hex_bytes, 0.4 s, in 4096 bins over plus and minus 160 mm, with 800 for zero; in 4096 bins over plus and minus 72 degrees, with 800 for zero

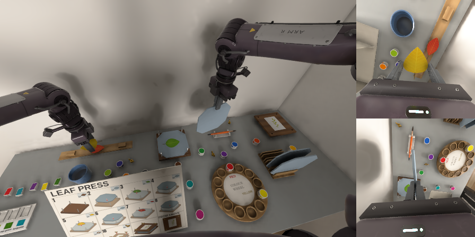R 170 399 441, -1 100 0, 42 0 -91, 4. L -409 548 345, 0 100 0, -45 0 89, 65. Base. Camera 711, 0 74 68, 100 0 0

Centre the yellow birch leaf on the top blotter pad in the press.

8057FE802800800800FFF7FC8018008008008006A686A6928F6
